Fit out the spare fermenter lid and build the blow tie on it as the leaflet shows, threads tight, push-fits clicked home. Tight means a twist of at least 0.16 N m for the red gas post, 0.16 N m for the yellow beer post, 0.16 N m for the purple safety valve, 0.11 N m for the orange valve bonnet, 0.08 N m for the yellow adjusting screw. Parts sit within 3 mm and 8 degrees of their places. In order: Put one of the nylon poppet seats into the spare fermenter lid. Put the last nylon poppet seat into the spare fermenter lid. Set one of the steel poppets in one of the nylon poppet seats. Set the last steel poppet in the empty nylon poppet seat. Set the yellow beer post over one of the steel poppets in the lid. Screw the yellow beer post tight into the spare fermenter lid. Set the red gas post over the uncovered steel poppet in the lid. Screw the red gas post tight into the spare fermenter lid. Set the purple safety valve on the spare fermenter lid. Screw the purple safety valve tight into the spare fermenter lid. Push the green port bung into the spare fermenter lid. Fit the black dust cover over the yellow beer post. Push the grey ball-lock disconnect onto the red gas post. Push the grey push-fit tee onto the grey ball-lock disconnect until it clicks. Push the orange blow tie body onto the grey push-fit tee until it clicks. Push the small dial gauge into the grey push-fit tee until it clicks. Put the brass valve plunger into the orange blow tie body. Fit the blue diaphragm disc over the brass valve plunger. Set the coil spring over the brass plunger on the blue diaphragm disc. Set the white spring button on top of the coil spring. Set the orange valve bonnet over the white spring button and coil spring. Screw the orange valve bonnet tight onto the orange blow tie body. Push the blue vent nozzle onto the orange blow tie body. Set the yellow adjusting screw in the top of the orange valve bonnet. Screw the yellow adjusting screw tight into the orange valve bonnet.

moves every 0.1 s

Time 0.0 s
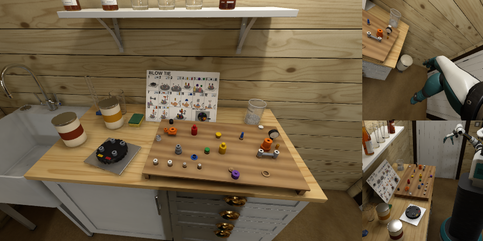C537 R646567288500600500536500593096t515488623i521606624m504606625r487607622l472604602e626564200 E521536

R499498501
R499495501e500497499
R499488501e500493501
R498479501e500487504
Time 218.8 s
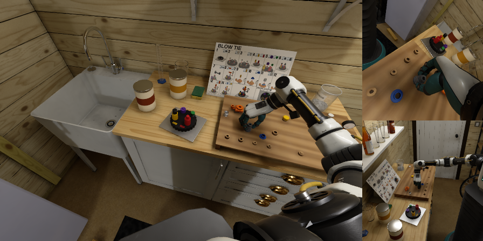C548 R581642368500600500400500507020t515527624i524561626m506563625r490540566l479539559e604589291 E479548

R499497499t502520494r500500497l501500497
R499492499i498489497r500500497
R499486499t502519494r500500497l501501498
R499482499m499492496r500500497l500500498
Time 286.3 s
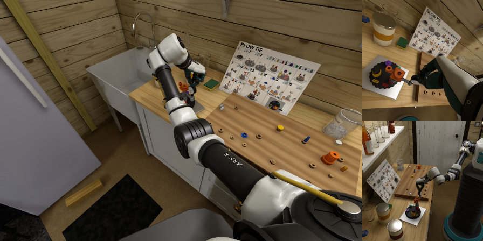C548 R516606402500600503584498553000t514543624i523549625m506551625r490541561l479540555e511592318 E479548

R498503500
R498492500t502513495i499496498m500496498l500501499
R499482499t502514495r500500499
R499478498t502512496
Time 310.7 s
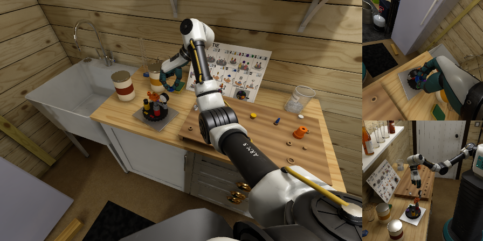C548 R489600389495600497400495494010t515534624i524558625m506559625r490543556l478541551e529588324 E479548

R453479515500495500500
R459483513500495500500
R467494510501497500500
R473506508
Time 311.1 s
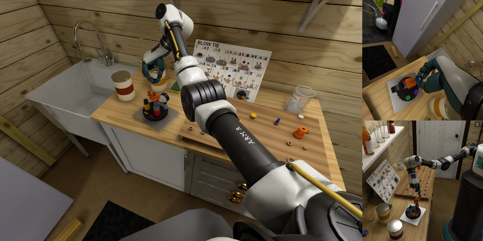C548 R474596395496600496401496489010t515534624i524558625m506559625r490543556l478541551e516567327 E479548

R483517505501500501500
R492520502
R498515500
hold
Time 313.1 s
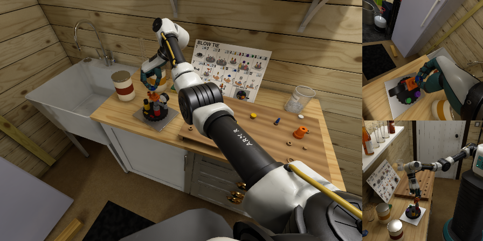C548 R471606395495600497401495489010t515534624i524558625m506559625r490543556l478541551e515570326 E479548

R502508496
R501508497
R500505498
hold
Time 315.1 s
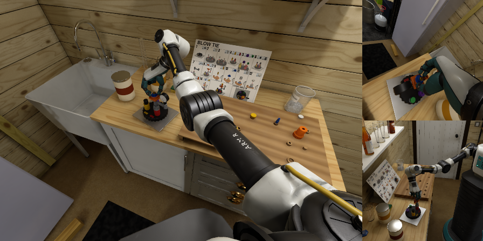C548 R472614395495600497401495489027t515525624i524567625m506568625r490541559l478541553e515574325 E479548

R502475499r500500504
R511468500r500500502l500500503
R523470502500501499500t500497500i500504500m500504500r500500502l500500502
R537486504501505499500
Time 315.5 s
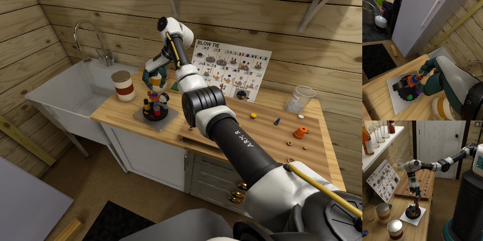C548 R477603396495600497401495489029t515525624i524569625m506569625r490541563l478540558e518572327 E479548

R547504506501509498500t500497500r500500502
R553518507500510498500r500500502l501500501
R553519508500509498500
R553519507501508498500
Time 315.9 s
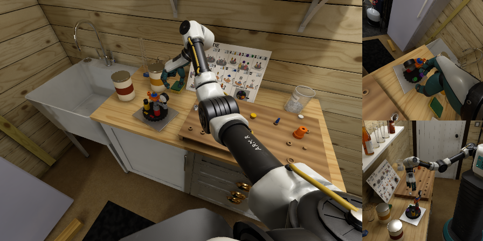C548 R497608399498600499400498502035t515522624i524572625m506572625r490541566l479539559e530581327 E479548

R551519507501508498500
R546520506501508498500
R539522505500508499500
R528525503500505499500
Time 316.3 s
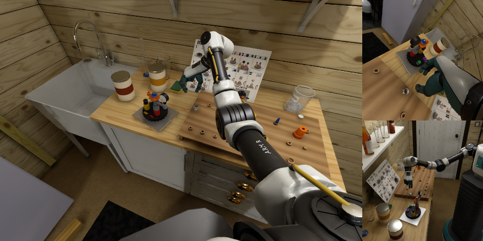C548 R516617402500600500401500513035t515522624i524572625m506572625r490541566l479539560e542587326 E479548

R519529502
R510534500
R504534499
R500531498
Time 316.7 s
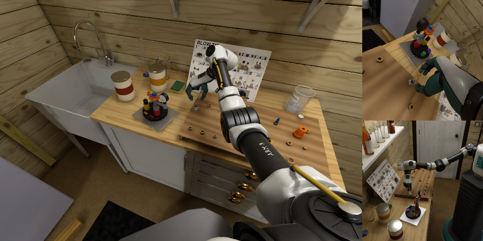C548 R522631403500600499401500515035t515522624i524572625m506572625r490541566l479539560e544589325 E479548

R499525498501500500500
R499514498
hold
hold
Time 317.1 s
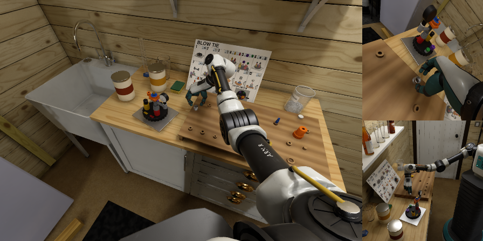C548 R522638404500600500401500515035t515522624i524572625m506572625r490541566l479539560e544590324 E479548

hold
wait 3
R499497499
hold
hold
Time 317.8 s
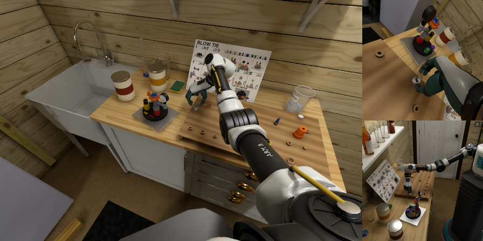C548 R522638404500600500401500515035t515522624i524572625m506572625r490541566l479539560e544589324 E479548

hold
R499504498
R499509498
R500511498
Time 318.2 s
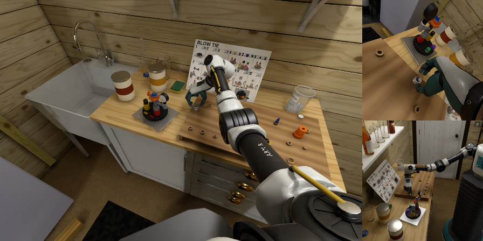C548 R522640404500600500401500515035t515522624i524572625m506572625r490541566l479539560e543589324 E479548

R500509498t500505500i500496500m500495500
R500506498
R499503498t500505500i500496500m500495500
Rt500504500i500496500m500495500
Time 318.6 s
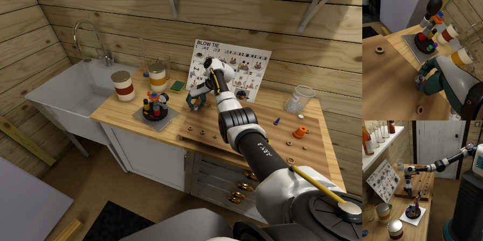C548 R522644404500600500401500515026t515527624i524568625m506567625r490541566l479539560e543589324 E479548

Rt500504500i500496500m500495500
Rt500504500i500496500m500495500
Rt500504500i500496500m500495500
Rt500499500i500495500m501500500
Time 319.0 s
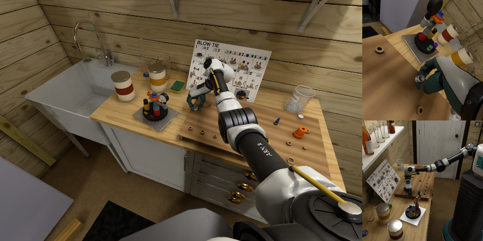C548 R522644404500600500401500515018t515529625i524563625m506562626r490541566l479539560e543589325 E479548

Rt500504499i500499500m500498499
Rt501509497i499499499m500497498r500500498l500500499
R500497498t501511497i499499499m500496498r500500497l500500497
R500491498t501509498i499497499
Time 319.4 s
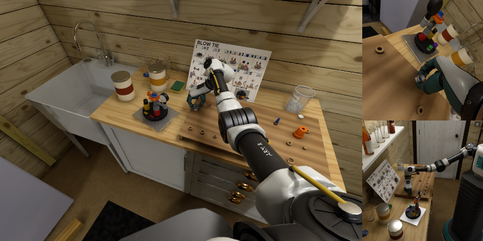C548 R522644404500600500401500515017t516531624i524564625m506562625r490541564l479539558e543589324 E479548

R500485498r500500497l501500497
R499483498t500507498r500500497
R499484497l501501498
R499489497t500508498i500496499m500495498r500500497l500500498
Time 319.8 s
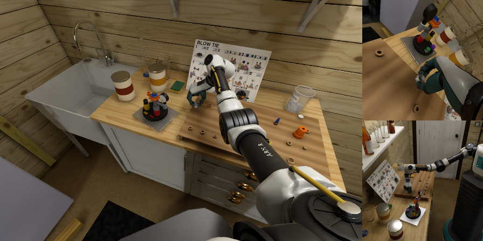C548 R522638404500600500401500515017t516531624i523563625m507562625r490541561l479540555e544590324 E479548

R499494498l500500498
Rr500501497l500500498
Rt500509498l500501498
Ri499496499
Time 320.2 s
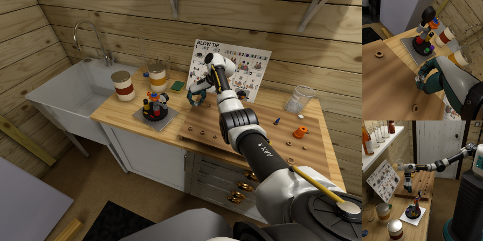C548 R522637404500600500401500515017t516531624i524563625m507562625r490541557l479540552e544589324 E479548

R495494497m499495498r499501499l500501499
R486488496500499500500r499501499l500501499
R474480494500497500500t500510497i499495498
R464472493500496500500r500501499
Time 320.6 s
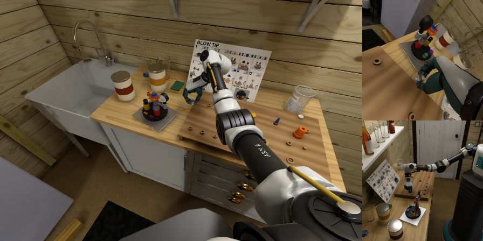C548 R515632403500600500401500512017t516531624i524563625m506562625r490542556l478542551e541590324 E479548

R458467492500496500500
R456465492500496500500
R456465492500496501500
R455465492500496501500
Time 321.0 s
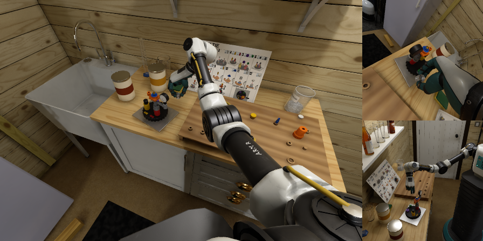C548 R497619400499600500400499507016t516531624i524563625m506562625r490543556l478542551e531587325 E479548

R456466492499496500500
R456466492499495500500
R456466492500495501500
R458467493500496501500
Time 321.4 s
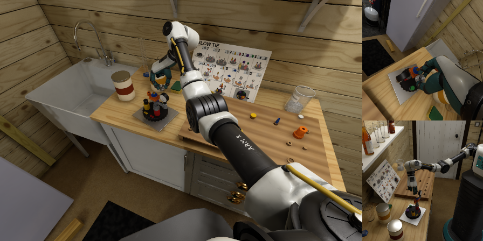C548 R479605398499600499400499500016t516531624i524563625m506562625r490543556l478542551e519577326 E479548

R466477493500497500500
R477491495
R487501496500499500500
hold
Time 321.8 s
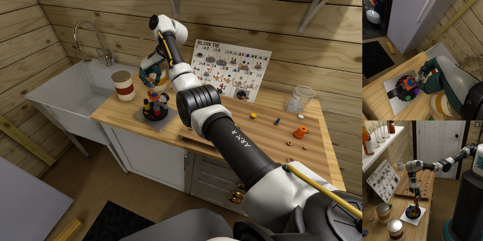C548 R471602396499600498400499497016t516531624i524563625m506562625r490543556l478542551e513570326 E479548

R499499498
hold
hold
hold
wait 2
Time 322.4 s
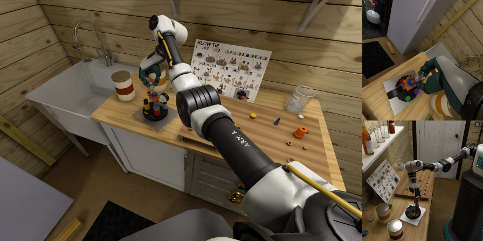C548 R471602396499600499400499497016t516531624i524563625m506562625r490543556l478542551e513570326 E479548

R501502497501500500500
R502506495t499510497
R503508494
R502507495
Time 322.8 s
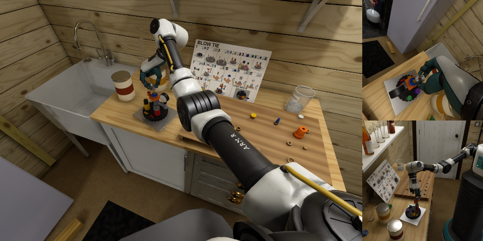C548 R471605395499600499400499497016t515531624i524563625m506562625r490543556l478542551e514575325 E479548

R501508497
R500510497
R500507498
R499503498
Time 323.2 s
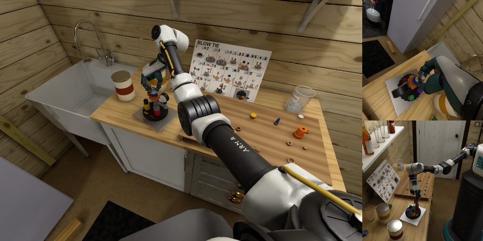C548 R472609395499600499400499497016t515531624i524563625m506562625r490543556l478542551e514577324 E479548

R499501498
R499502498
R500502498
R500502498
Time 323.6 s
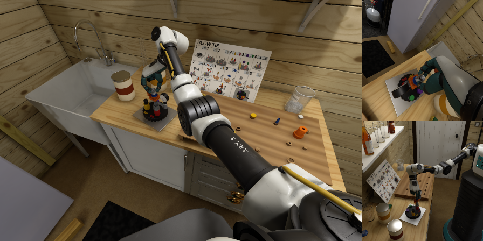C548 R472610395499600500400499497016t515531624i524563625m506562625r490543556l478542551e514578324 E479548

hold
hold
hold
R500495499
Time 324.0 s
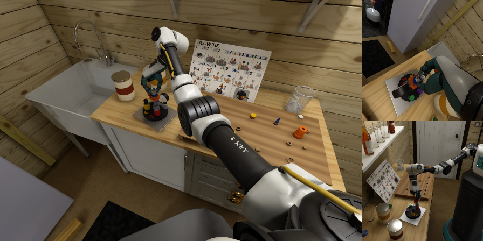C548 R472610395499600500400499497016t515531624i524563625m506562625r490543556l478542551e514578324 E479548

R500488498
R500483498
R499482498501500500500
R499487498
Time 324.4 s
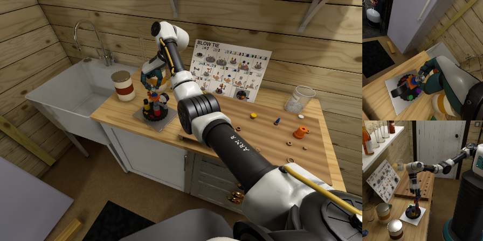C548 R472605395499600500400499497016t515531624i524563625m506562625r490543556l478542551e514576324 E479548

hold
hold
Rt501510498m500494498
hold
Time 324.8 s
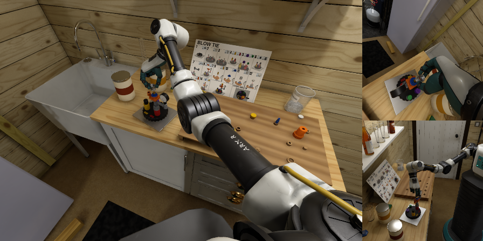C548 R472604395499600500400499497017t515531624i524563625m506562625r490543556l478542551e514576324 E479548

hold
hold
R500502498501500501500
R501506498501500502500
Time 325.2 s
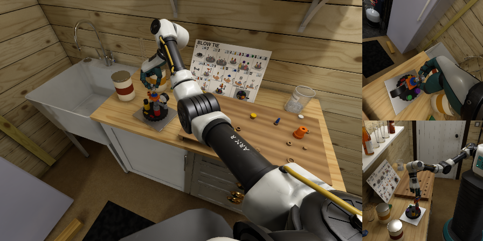C548 R472605395498600500400498497016t515531624i524563625m506562625r490543556l478542551e514576324 E479548

R501510498
R500511498501500501500
R499508498
R499503499
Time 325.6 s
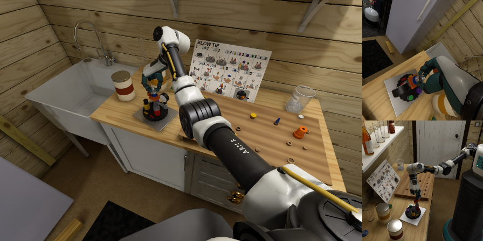C548 R472609395496600501400496497016t515531624i524563625m506562625r490543556l478542551e515580323 E479548

R499501498
R499501498
R500502498
R500502498
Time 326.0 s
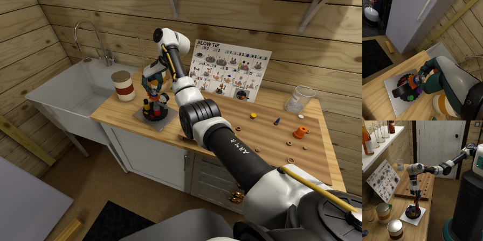C548 R472610395496600502400496497016t515531624i524563625m506562625r490543556l478542551e515580323 E479548

hold
hold
hold
R499499498
R499500498t501508497i499496499m500496498
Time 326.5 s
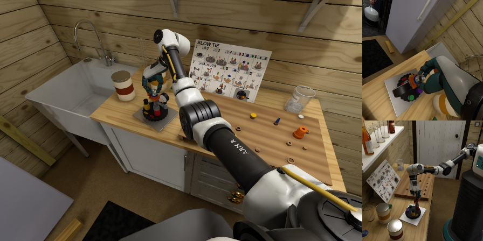C548 R472611395496600502400496497016t515531624i524563625m506562625r490543556l478542551e515581323 E479548

Rt500503500i500499500m500498500
R499500499t500499500i500501500m500501500
Rt500497500i500503500m500503500
Rt500495500i500505500m500505500
